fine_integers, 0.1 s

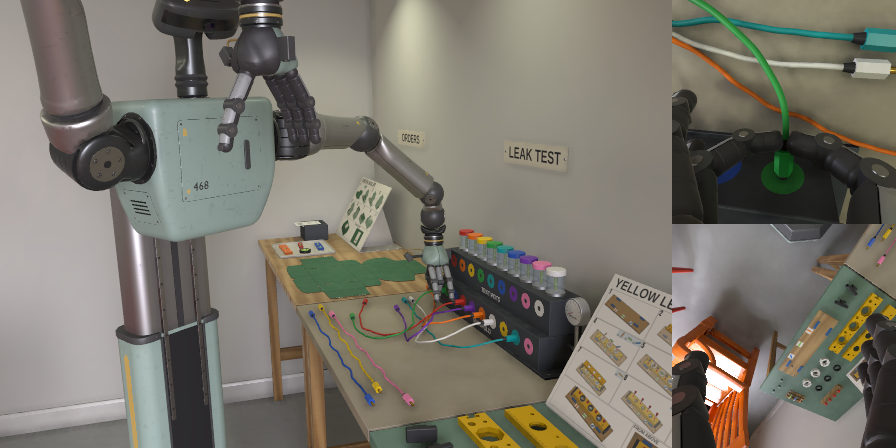R 456 -165 583, 0 0 -100, 0 100 0, 126, tips 0 -75 145, 23 74 147, 0 74 147, -23 74 147. L 132 768 46, 9 -9 -99, -79 60 -12, 1, tips 0 11 129, 23 -77 145, 0 -8 131, -23 -78 145. Base. Camera 1111 -754 628, -66 73 -20, 75 66 -4
45576,-16512,58276,-5,-31397,2,12610,0,-7530,14509,2303,7363,14674,0,7363,14674,-2303,7363,14674,13170,76809,4575,-13784,27761,-1865,148,0,1126,12913,2303,-7742,14550,0,-792,13140,-2303,-7781,14524,0,0,0

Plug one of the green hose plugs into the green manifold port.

45578,-16479,58280,-6,-31403,-5,12610,0,-7528,14510,2303,7360,14675,0,7360,14675,-2303,7360,14675,14252,77929,4845,-13683,27718,-1837,0,0,-124,12063,2303,-7670,14531,0,1208,11642,-2303,-7758,14518,0,0,0
